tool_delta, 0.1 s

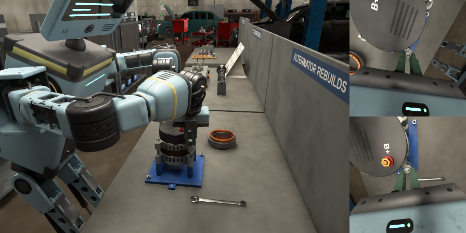R 44 395 747, 1 98 21, 100 -1 -2, 12. L -49 395 893, 0 98 -20, -100 0 1, 12. Base. Camera 1397, -1 38 92, 100 2 0

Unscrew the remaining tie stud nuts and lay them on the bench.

R501504500510500452488 L501502500510500452488
